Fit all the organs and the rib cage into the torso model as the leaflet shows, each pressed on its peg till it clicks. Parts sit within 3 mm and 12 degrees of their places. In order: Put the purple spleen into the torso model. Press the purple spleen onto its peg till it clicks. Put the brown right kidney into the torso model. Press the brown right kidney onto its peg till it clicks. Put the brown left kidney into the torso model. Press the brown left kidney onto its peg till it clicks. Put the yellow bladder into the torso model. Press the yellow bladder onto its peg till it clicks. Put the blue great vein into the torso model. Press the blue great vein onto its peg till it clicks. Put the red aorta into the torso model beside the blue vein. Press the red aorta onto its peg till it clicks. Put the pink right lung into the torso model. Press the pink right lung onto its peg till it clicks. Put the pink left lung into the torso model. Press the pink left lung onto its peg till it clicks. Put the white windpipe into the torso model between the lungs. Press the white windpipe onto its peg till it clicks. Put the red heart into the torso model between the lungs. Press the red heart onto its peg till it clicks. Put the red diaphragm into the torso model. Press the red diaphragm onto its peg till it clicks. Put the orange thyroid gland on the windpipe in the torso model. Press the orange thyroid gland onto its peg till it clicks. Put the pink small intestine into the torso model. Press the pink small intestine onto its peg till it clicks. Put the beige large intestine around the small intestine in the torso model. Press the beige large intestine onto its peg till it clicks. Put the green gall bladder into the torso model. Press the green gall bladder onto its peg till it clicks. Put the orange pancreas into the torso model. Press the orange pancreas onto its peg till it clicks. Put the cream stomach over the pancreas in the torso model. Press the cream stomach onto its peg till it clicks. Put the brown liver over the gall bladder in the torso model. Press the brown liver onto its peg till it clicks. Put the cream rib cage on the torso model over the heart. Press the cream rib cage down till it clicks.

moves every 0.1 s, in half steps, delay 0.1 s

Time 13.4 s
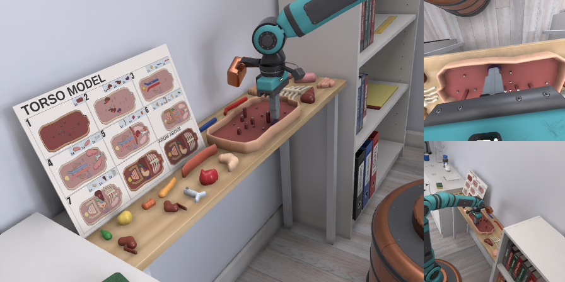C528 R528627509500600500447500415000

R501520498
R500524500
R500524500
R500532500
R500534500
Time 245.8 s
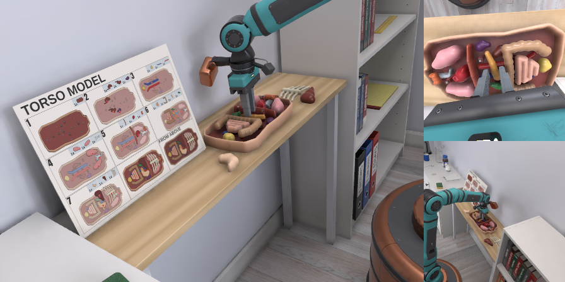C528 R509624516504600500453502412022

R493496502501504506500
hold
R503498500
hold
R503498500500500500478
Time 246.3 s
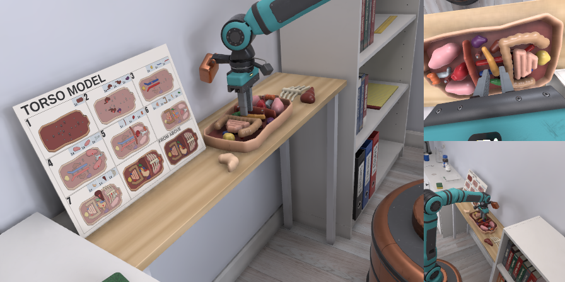C528 R508624516500600500450500413022

hold
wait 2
R501500498
R501504498
R501512498
R503520500
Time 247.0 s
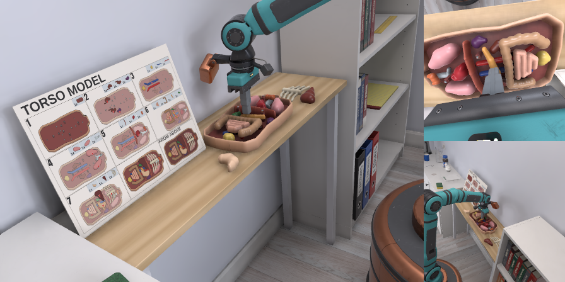C528 R508624516500600500450500414000

R502524501
R502528501
R502532501
hold
hold
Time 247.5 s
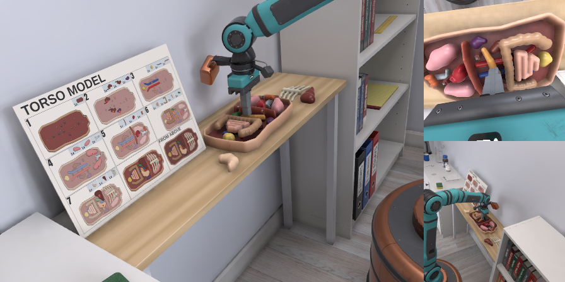C528 R508625516500600500450500414000

hold
R500530500
R503518500
R503504500
R503502500
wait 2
R502478494500498503500
R503458480500494503500
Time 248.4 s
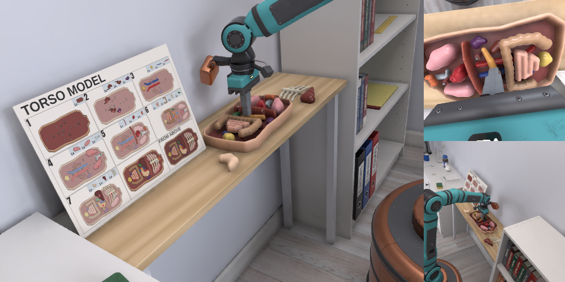C528 R508625516500600500450500414000

R502450436500476507500
R498462390499458512500
R484480354499436517500
R468490342500424520540
R448496339502416524540
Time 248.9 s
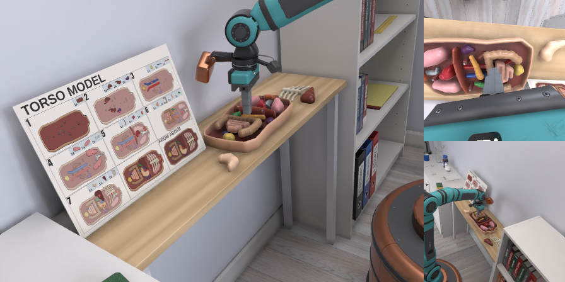C528 R507618497493600499476497403000

R435500344505420524540
R427512366503438520540
R426528393503462512536
R443546433500482507500
R466552466
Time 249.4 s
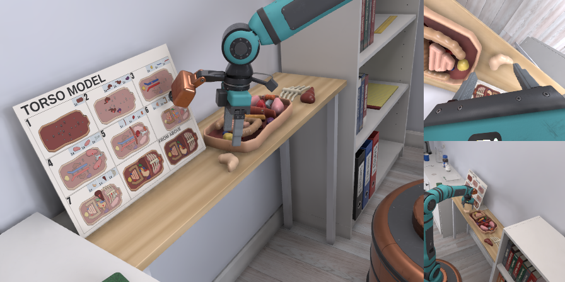C528 R492621468481598496523501403084

R490542490
R498528499
hold
R502506501
R502500501
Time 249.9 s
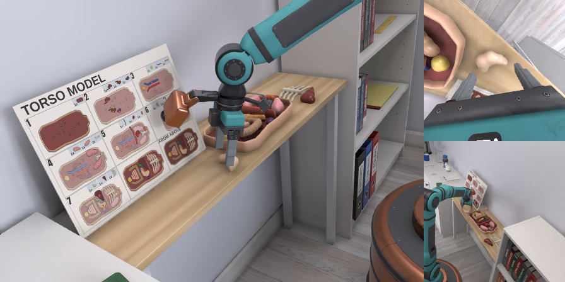C528 R489629465480598495525500403084

hold
hold
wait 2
R502514504500500500493
R502528504
R502534504
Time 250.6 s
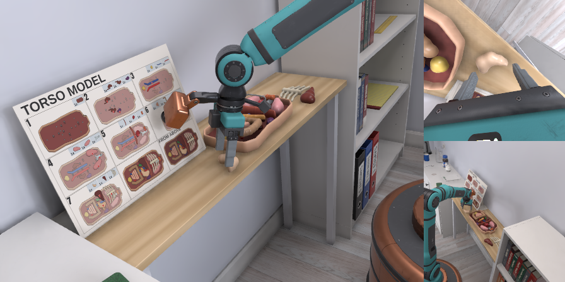C528 R489631465480598495525500403077

R502524501
R502510501
hold
hold
hold
R502496501500500500497
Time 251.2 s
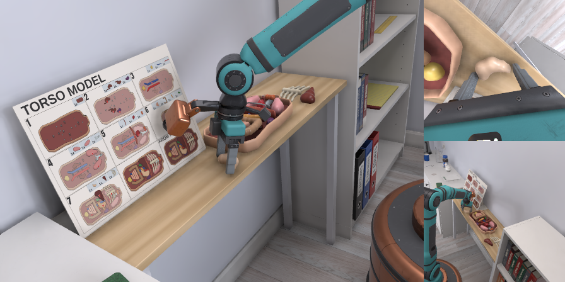C528 R489635465480598495525500403077

R502496501500500500496
R502498501500500500497
hold
R503498500500500500497
hold
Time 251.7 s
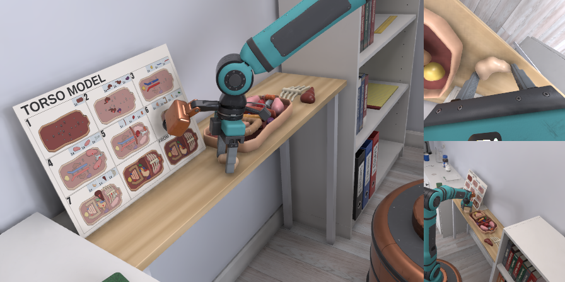C528 R489635466480598495525500403071

R503496500500500500497
hold
R502486501
R502466501
R504434508500506500500
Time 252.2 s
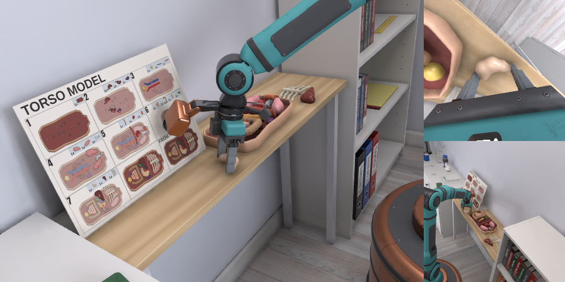C528 R489634465480598495525500403068

R509400517498516499500
R519386537498532496500
R532390560498552493500
R542418580499570492500
R546450591499580492500
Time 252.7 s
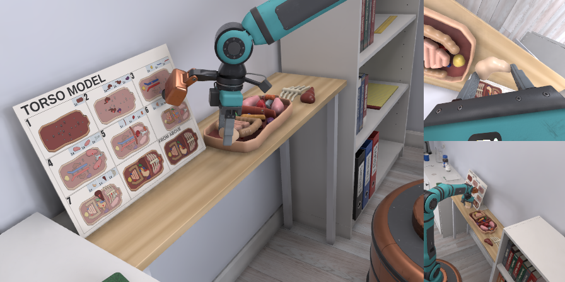C528 R492615471481598497508499400068

R548476595500582493500
R548492595501584496500
R549496593504584498500
R549500593506584499500
R549502593506582499500
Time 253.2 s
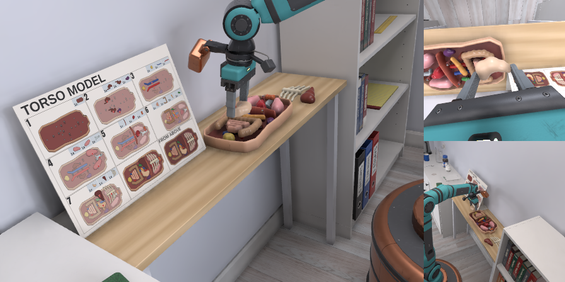C528 R503609493487599508443499418068

R548506595506582502500
R546516591508580503500
R544532584508574503500
R536544565508560503500
R524548544506540502500
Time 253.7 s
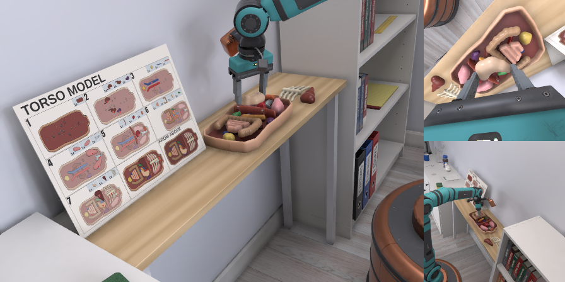C528 R513612512493598518406500465068

R515540524504520501500
R505530509502508501500
R503518502500502500500
hold
hold
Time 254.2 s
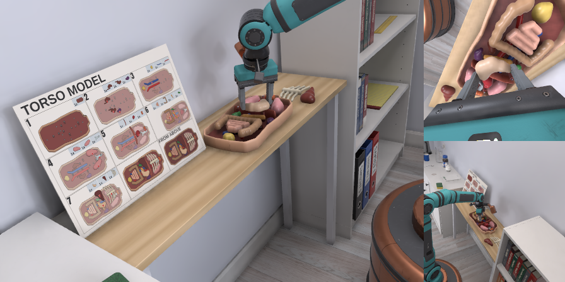C528 R515620517495598520402500478068

hold
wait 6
R503504500
R503510500503500500500
R503514500
R501512498
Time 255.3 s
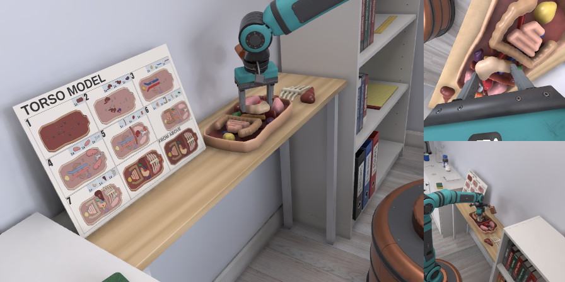C528 R515621517495598521403500478068

R501508498
R503506500
hold
hold
hold
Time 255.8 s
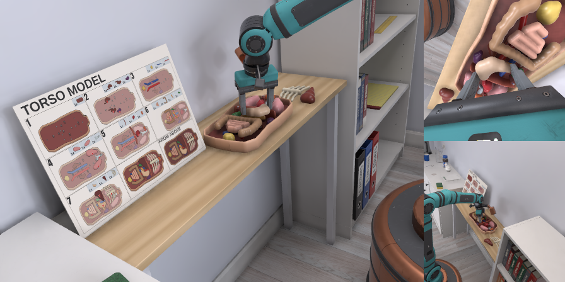C528 R515623517496598521403500478068

hold
hold
R503500500500500500512
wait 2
R500498500
R500488500
R500474500
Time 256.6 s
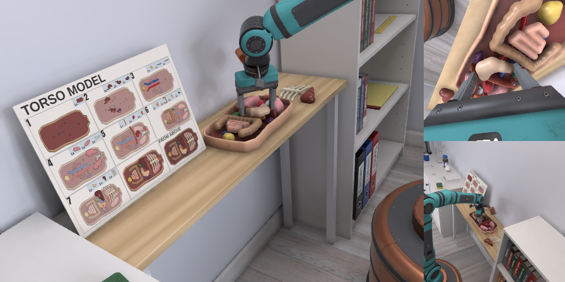C528 R515624517496598521403501478080

R508462499493500500500
R518460499478500496500
R526472500468500493500
R524488501466500492500
R518502499474500495500
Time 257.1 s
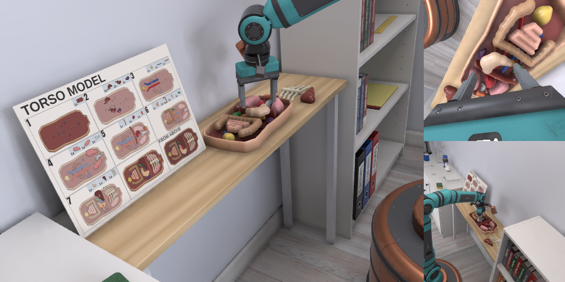C528 R517617517498599511403500478080

hold
hold
hold
R501498498500500500460
R503498500500500500460
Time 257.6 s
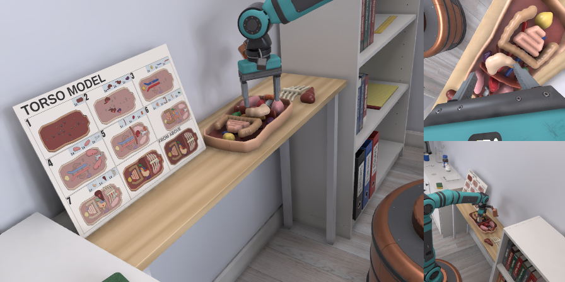C528 R520618517500600500403500478080

R503498500500500500460
R503498500500500500460
R500498500500500500460
hold
hold
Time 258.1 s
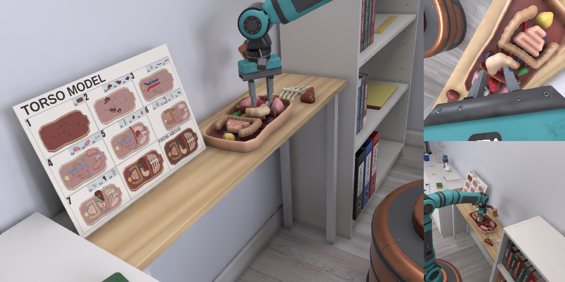C528 R520618517500600500403500478028

hold
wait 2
R503500500
R503504500
R503510500
R501518498
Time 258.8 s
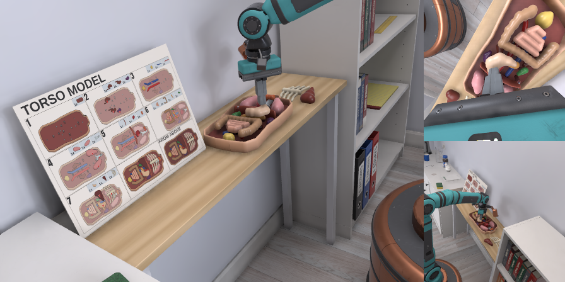C528 R520619517500600500403500478000

R501524498
R501530498
R501534498
hold
hold
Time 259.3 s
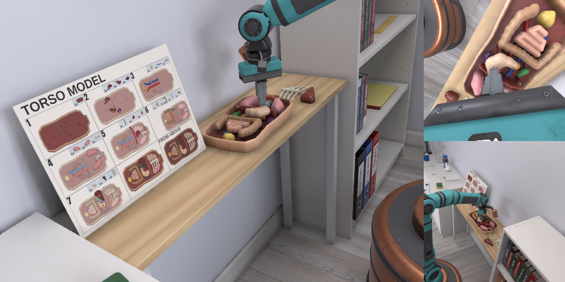C528 R520619517500600500403500478000

hold
R501516498
R503504500500500500500
R503502500
R503500500
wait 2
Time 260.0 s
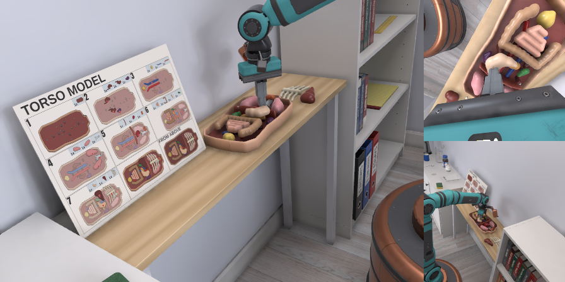C528 R520619517500600500403500478000

R506478502
R517456511497502500500
R548438537493506500500
R583442566488512499500
R611460593484516498500
R623482602481518498530
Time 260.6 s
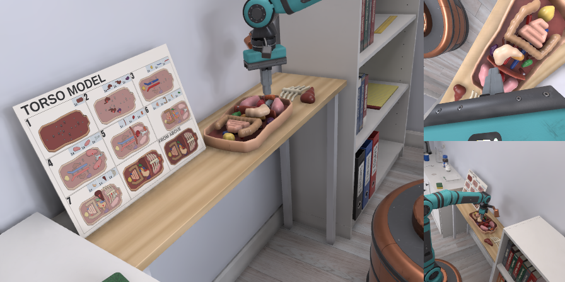C528 R529610524500600495402499482000

R625500606482518497500
R623518602482516497540
R607550587486514495530
R583580569488510496500
R553588543
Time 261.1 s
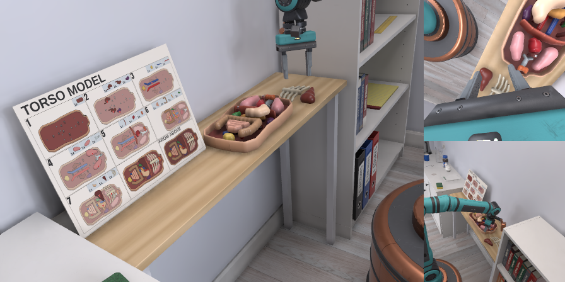C528 R554614546500598481400499495060

R529574522497504498500
R511550506
R504530501
R501514498
R501504498
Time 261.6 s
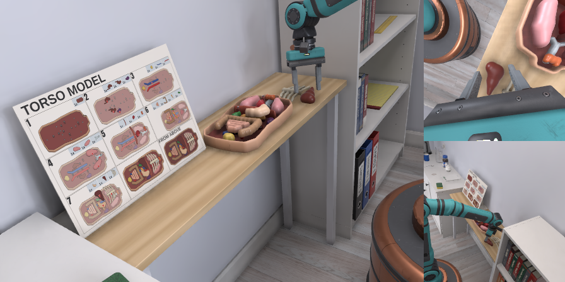C528 R559627550501598479400500497060

hold
hold
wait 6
R501498496
hold
hold
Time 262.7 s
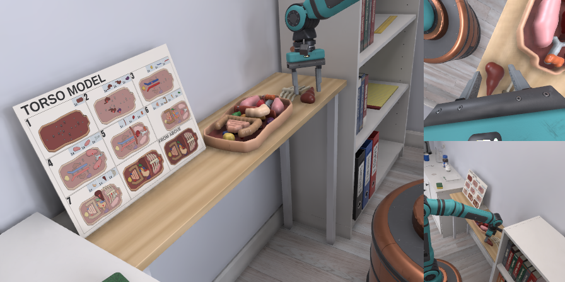C528 R559628550501598479400500497060

hold
R501512498502498501492
R501526498
R501534498
R501530498500500500500
R502520497
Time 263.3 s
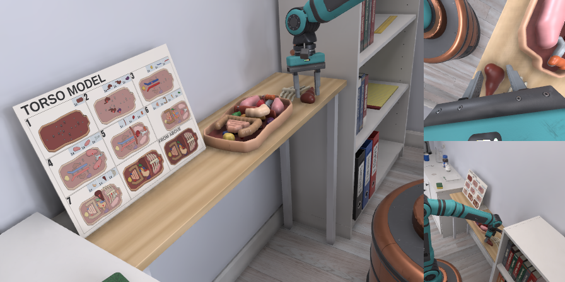C528 R559632550501598479400500496052

R501512498
hold
hold
hold
hold
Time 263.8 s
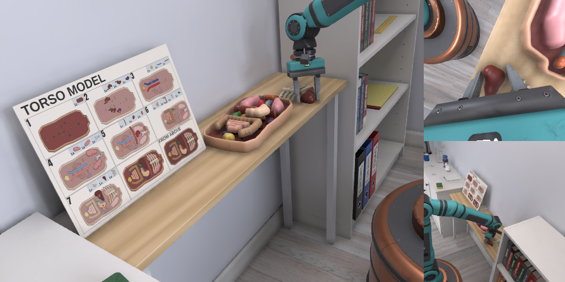C528 R559635550501598479400500496052

R501498498500500500497
R501498498500500500496
R501498498500500500497
hold
R501498498500500500497
hold
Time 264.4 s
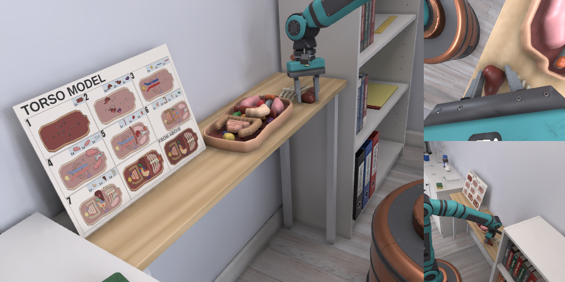C528 R559635550501598479400500496046

R501498498500500500497
hold
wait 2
R501484498
R500462497500502500500
R486432492503512500500
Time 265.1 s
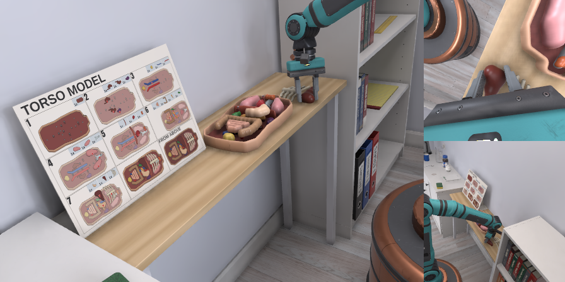C528 R559634550501598479400500496042

R462404484504528498500
R434402474506546499500
R413424466506562499500
R399458460506572499500
R392482457504576498500
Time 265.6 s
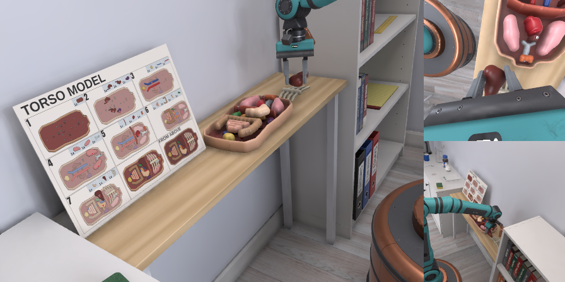C528 R545616544496599484405501531042

R389494457503578500500
R389498457502578504500
R389498457501580506500
R389498457500580507500
R389498457498580506500
